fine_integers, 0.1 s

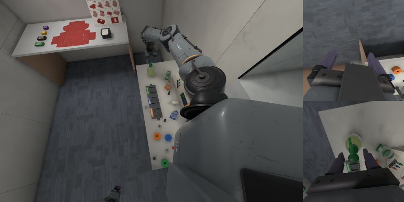R 308 -782 188, -1 0 -100, -92 -39 1, 58. L 314 235 166, 0 0 -100, 0 -100 0, 94. Base. Head -80 66. Camera 170 -58 923, 7 -40 -91, -98 -18 0
30767,-78194,18817,26142,-17387,-104,5800,31446,23487,16635,-31411,1,-2,9400,0,0,0,-13942,11529

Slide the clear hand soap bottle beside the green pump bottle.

30714,-78184,16803,26144,-17366,-74,5800,31432,23482,16629,-31416,0,0,9400,-4,6,3,-13924,11528
